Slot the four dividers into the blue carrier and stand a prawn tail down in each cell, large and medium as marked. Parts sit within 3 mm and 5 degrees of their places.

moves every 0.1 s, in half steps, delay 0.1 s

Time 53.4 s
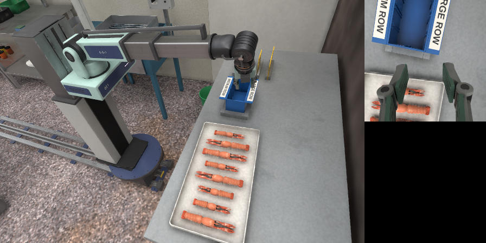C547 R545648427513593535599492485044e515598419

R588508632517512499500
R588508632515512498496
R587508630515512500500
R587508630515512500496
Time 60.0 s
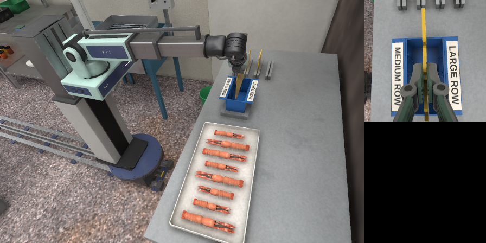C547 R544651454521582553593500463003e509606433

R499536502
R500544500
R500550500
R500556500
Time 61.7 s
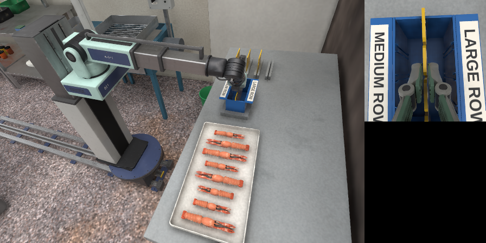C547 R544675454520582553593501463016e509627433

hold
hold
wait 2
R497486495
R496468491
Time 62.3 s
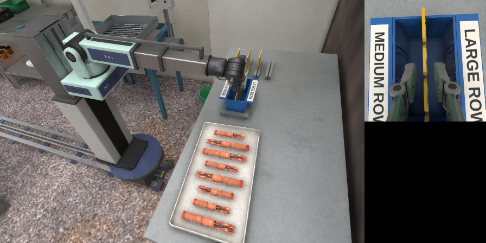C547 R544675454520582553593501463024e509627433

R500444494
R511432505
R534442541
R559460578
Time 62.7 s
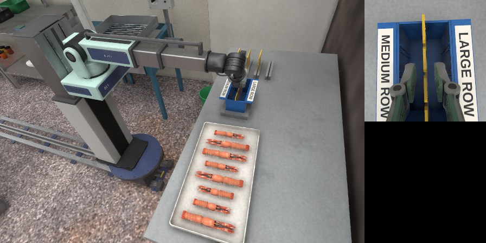C547 R544668453520582553593501463024e509621433

R577480608
R584486618
R586488621501500498500
R584488620
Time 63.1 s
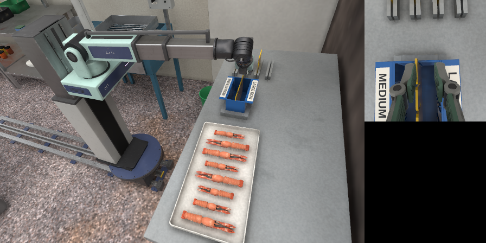C547 R554663468520583553593501464024e519616446

R583490622
R582494620
R576504612
R566516596
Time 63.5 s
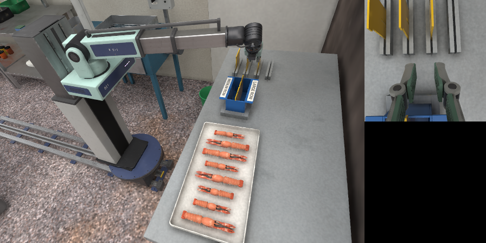C547 R568661489520582553593500464024e532615464

R546528572
R528530548
R514522525
hold
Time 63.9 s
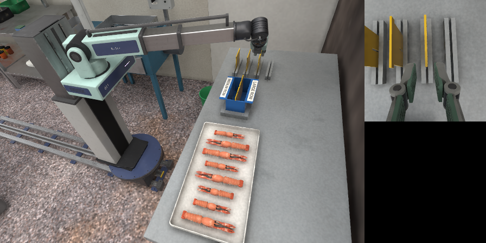C547 R577664503520582553593500463024e540618476

R501504502
hold
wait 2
R503508505
R505518510
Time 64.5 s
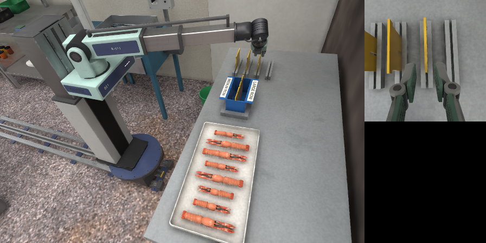C547 R577666505521582553593500463024e540619477

R509532519
R512540524
R511540526
R510534522
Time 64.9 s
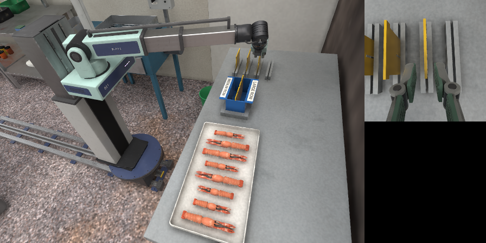C547 R578670507521582553593500464024e542623479

R506524516
hold
R501504504
hold
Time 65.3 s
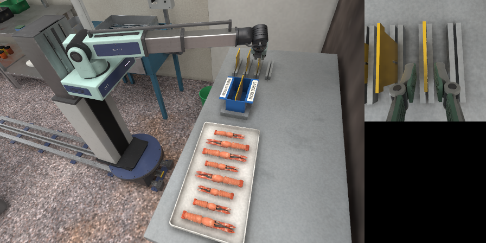C547 R579675510521582553593500463024e543627482

R500500500500502500476
hold
hold
hold
hold
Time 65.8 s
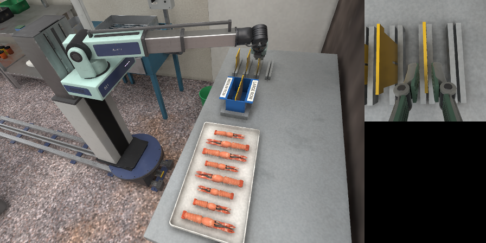C547 R579675511521582553593500463006e543627482

hold
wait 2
R500484500
R500464500
R499432498
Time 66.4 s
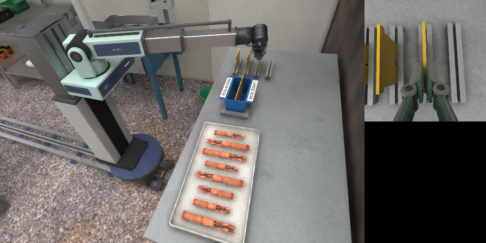C547 R580674511521582553593500463003e543627482

R492410491498502499500
R475400465497514503500
R453402438493532508500
R432416411490554512500
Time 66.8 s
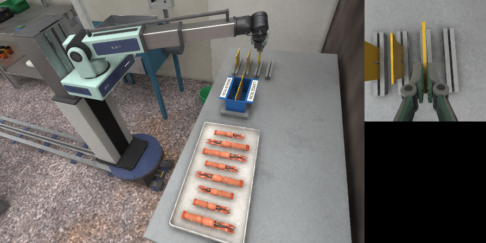C547 R578659507523583551591500459003e541615481

R422430398486570513500
R417442392486582513500
R417450392487586509500
R419460393488590505500
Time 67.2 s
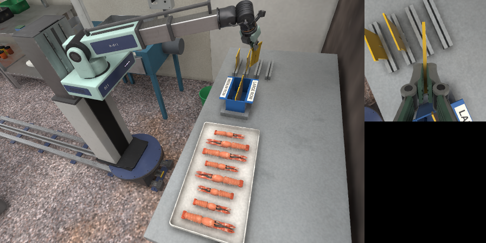C547 R565647490533588533568502426003e524601475

R420468395490590499500
R422476396493592494500
R419482393495590490500
R416490388498586485500
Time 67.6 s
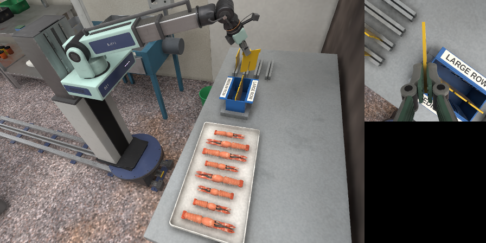C547 R552642472545589508521498402003e504595472

R414496389499580483500
R420506397501568484500
R432514413501556484500
R451524438501538488500
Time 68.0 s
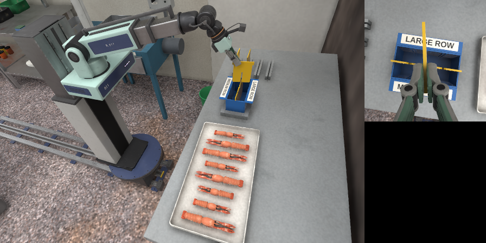C547 R539642453552584486477498403003e487597467

R469528462500522492500
R487522482
R494512492500504500500
hold
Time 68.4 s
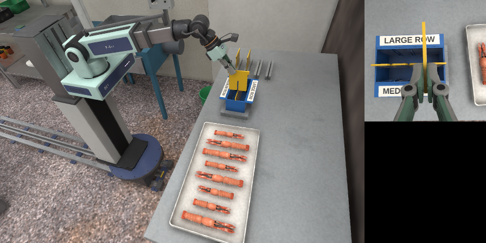C547 R534646447553582479464500407003e479602465

hold
hold
R500512500
R501524498
R501538498
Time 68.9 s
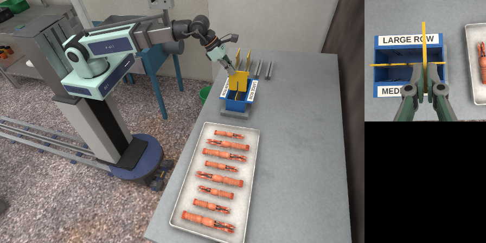C547 R534646446553582479463500407003e479603464

R501546498
R500556500
R500562500
R499572502
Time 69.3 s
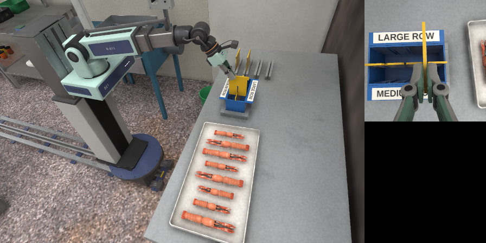C547 R534653446553582479463500407003e479609464

R500576500
R499576502
R500572500
R500558500
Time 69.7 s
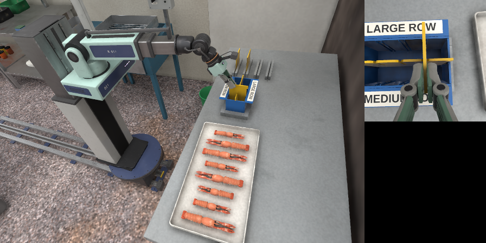C547 R534666446553582479463500407003e479619464

R500542500
R498524499
hold
hold
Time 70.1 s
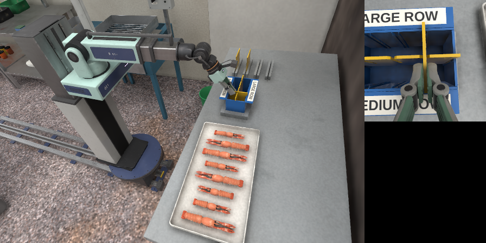C547 R534674446553582479463500407003e479626464

R500502500500500500518
hold
hold
hold
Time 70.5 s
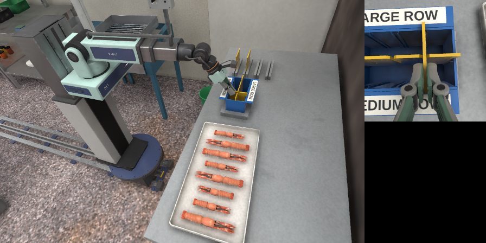C547 R534674446553582479463500407003e479626464

hold
hold
hold
hold
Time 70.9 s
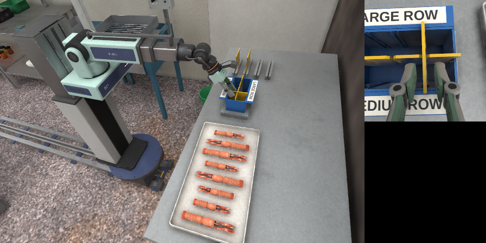C547 R534674446553582479463500407024e479626464

R495484503
R490466507
R488444521499496502500
R495434540499486504500
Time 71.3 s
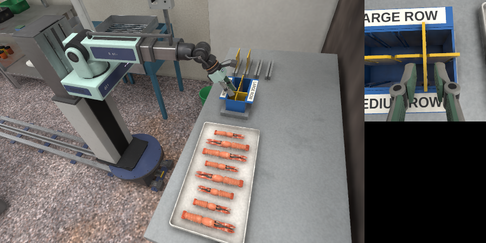C547 R533672447553582479463500407024e479624465

R519446570499466510500
R545464596499446516500
R566482615500428521500
R571490621501416519500
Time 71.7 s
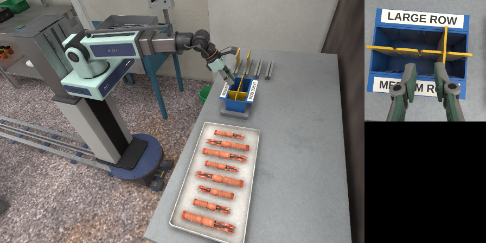C547 R534663456552585487479498402024e481615469

R570494618504410516500
R567494613505406510500
R566494611508406507500
R564494610510406501500
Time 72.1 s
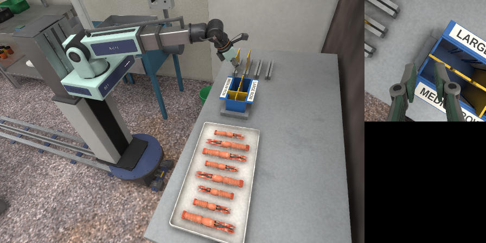C547 R546661477543590511528498404024e496612474

R565494613510408495500
R567498613512412489500
R561508605512422487500
R551520590512434487500
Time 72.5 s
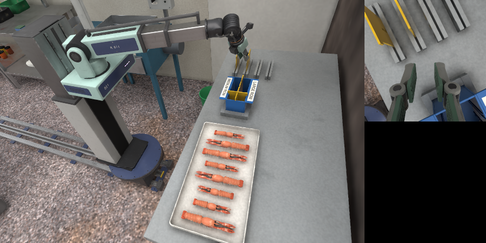C547 R556661496531588536573502432024e513612478

R535528566512450489500
R523530544509466492500
R512520522506482495500
R505510510502492499500
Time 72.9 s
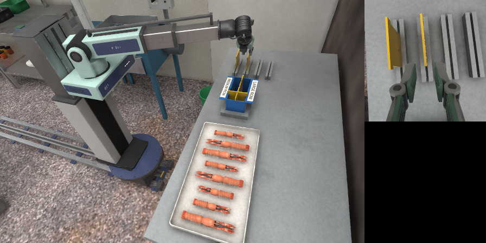C547 R563664509522583551591500459024e525617482

hold
hold
R501510504
R503518511
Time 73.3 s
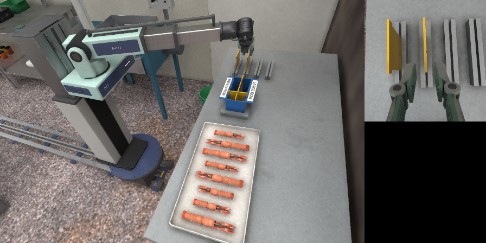C547 R563666510521583552593500463024e526619482

R507532519
R512540524
R512540524
R510536522
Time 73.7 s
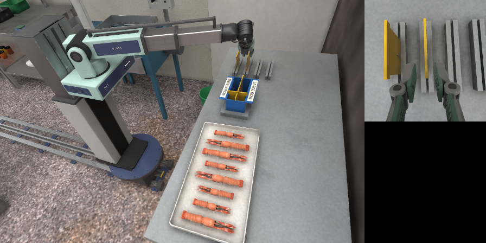C547 R564670513521583552593500463024e527622485

R506524514
R504514509
hold
hold
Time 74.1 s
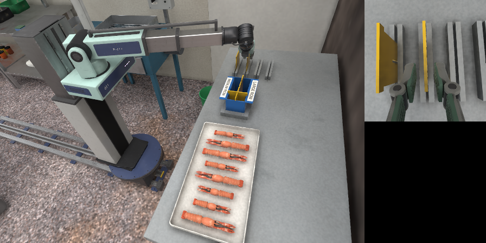C547 R565675516521583552593500463024e529627487

R500500500500498500476
hold
hold
hold
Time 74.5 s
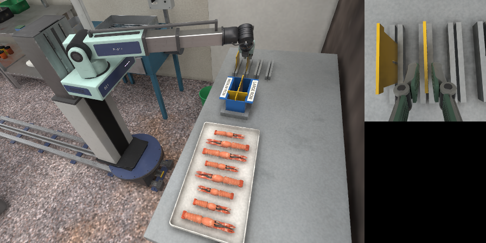C547 R565675516521583552593500463006e529627487

hold
hold
R500484500
R500466500
R499438498
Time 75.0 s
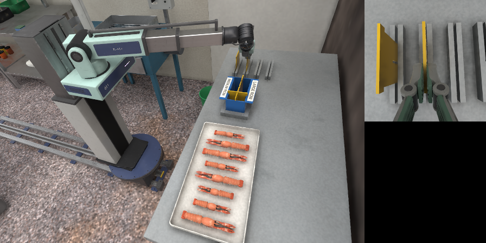C547 R566674516521583552593500463003e529627487

R496416493500504500500
R486402471497516503500
R472398446493530508500
R458410417490552512500
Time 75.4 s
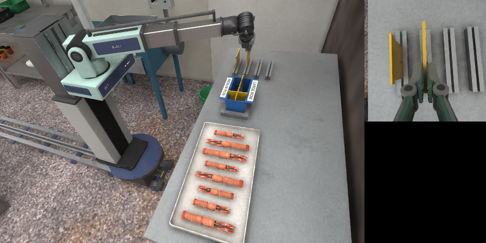C547 R564660514522583550591500459003e528616487

R448424399488568513500
R445440394488580513500
R447450397489584509500
R449460397490586505500
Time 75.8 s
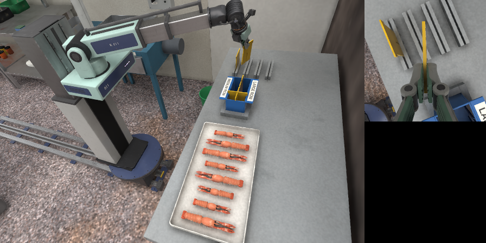C547 R556647497532588534569503428003e515601481

R450468400491586502500
R450476402493586496500
R450484400494586492500
R447492395497584489500
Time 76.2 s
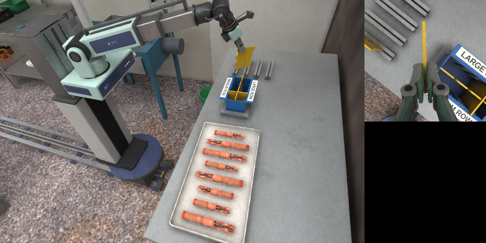C547 R548642480543590511526499403003e501595477

R445498394500580487500
R451508404500570485500
R457516419500558485500
R471522443498544485500
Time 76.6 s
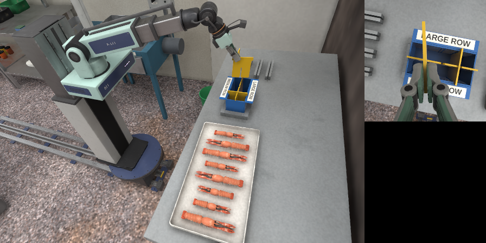C547 R540642463550586489481499402003e489597473

R481524465497532489500
R492520483498518493500
hold
hold
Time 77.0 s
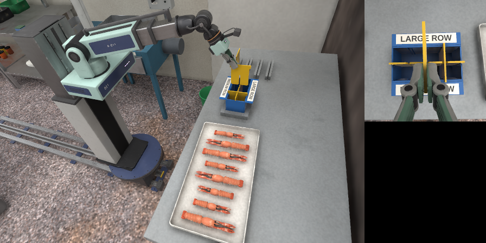C547 R537646456552583480464500407003e483602472

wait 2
R500512500
R501524498
R501538498
R501546498
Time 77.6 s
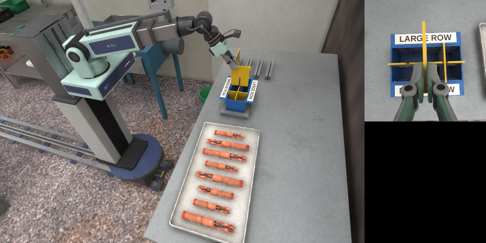C547 R537647456552583479464500407003e483603472

R500554500
R500562500
R500572500
R500576500
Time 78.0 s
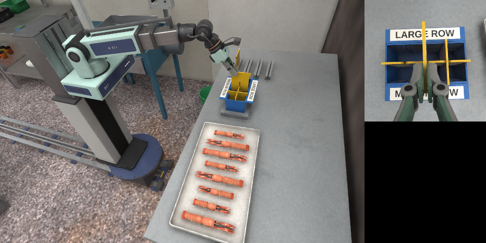C547 R538656456553583479464500407003e483611472

R500576500
R498572499
R498558501
R500542500
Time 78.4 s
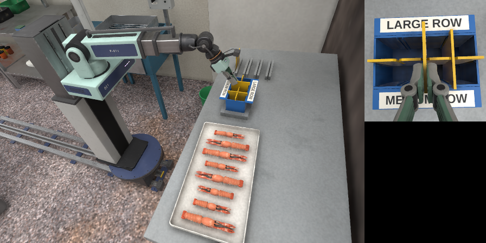C547 R538669456553583479464500407003e483621472

R500524500
R500510500
hold
hold
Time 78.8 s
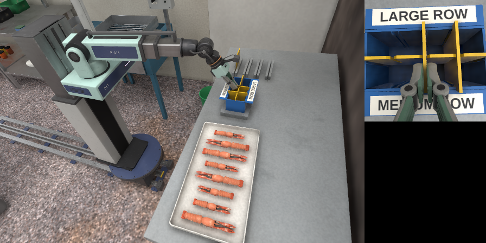C547 R538674456553582479464500407003e483626472

R500502500502500501518
hold
hold
hold
hold
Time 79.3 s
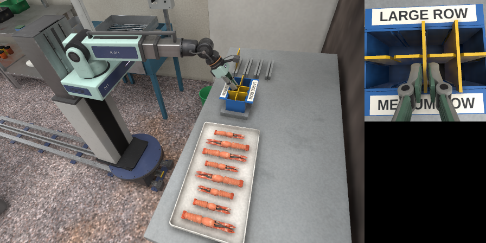C547 R538674456553583480464501407018e483626472

hold
hold
hold
R495484503
R490468507
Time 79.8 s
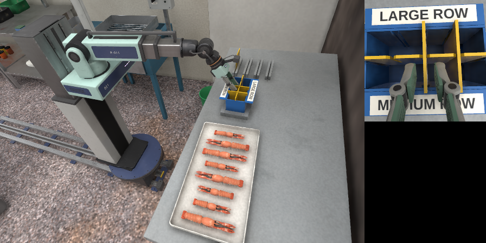C547 R538674456553583480464501407024e483626472

R484446520499496502500
R485434535499488504500
R499444566497468510500
R516462594497446516500
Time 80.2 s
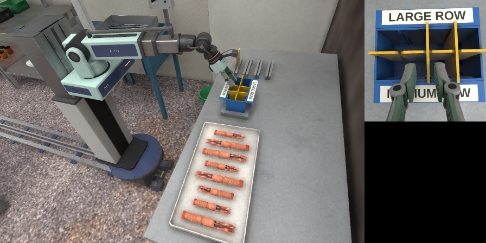C547 R535667459552583481466500406024e481620474

R530482611501428519500
R535490615503418520500
R534492610504412516500
R533492608505408510500
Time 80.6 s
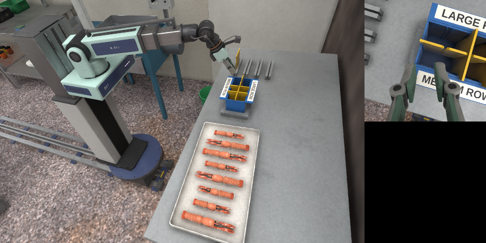C547 R538662475547588498501498400024e486613479

R530492603507408504500
R530494603508408500500
R532498605509410496500
R533502608511412491500
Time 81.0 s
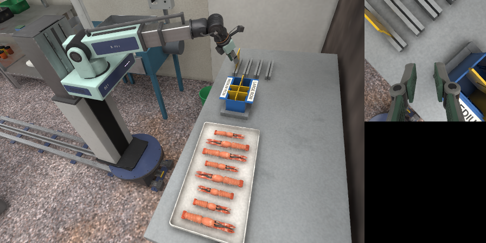C547 R543661493538590523551501414024e497611482

R532510599512420487500
R527518587512430487500
R519526562512446489500
R513528541509462492500
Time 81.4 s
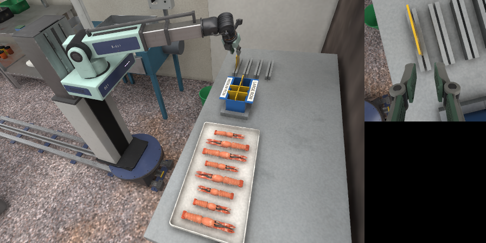C547 R548662511526586544585501447024e508614487

R506520521506478495500
hold
hold
hold
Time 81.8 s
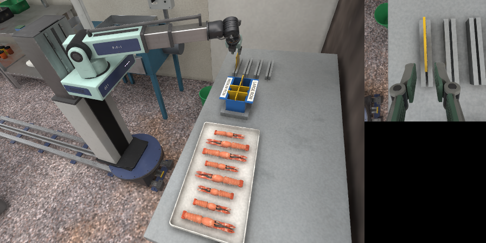C547 R549666516521583552593500463024e513618487

R503510505
R505520512
R509532519
R510540524
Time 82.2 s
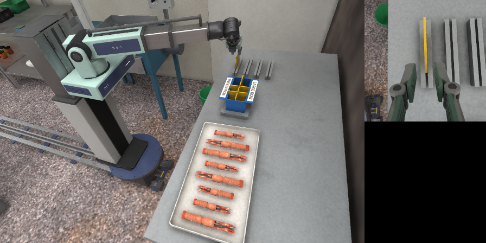C547 R550667517521583552593500463024e513620488

R512540524
R510536522
R506524514
R504514509
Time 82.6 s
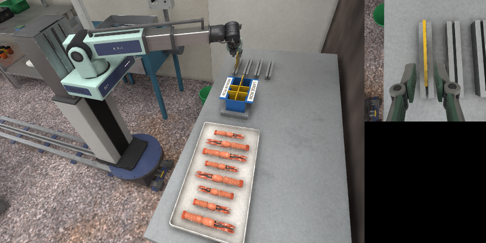C547 R551673521521583552593500463024e515625491

hold
hold
R500500500
R500500500500500500476
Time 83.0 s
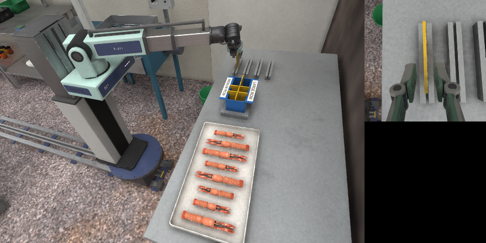C547 R552675522521583552593500463024e515627492

hold
hold
hold
hold
